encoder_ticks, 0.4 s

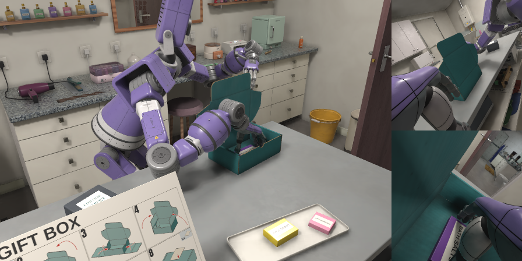R joints 64 54 -30 127 67 -76 3, 449 -155 864, 0 0 -100, 66 75 0, 96, tips 15 -12 123, 21 104 124, 4 105 125, -13 105 122. L joints 68 52 -8 106 118 -94 -39, 420 199 998, -11 -38 -92, -10 92 -37, 51, tips 15 -14 125, 21 -80 125, 4 -80 125, -13 -80 122. Torso joints 348. Base. Camera 466 -1228 1467, -18 88 -44, 98 19 -3
2771,2666,1706,3494,2810,1186,2079,96,15,-12,123,21,104,124,4,105,125,-13,105,122,2820,2639,1959,3258,3391,976,1607,51,15,-14,125,21,-80,125,4,-80,125,-13,-80,122,348,0,0,2048

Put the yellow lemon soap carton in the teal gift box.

2818,2665,1718,3503,2847,1143,2098,96,15,-11,124,21,105,124,4,105,125,-13,106,122,2820,2639,1959,3258,3392,976,1607,51,15,-14,124,21,-80,125,4,-81,125,-13,-80,122,348,0,0,2048
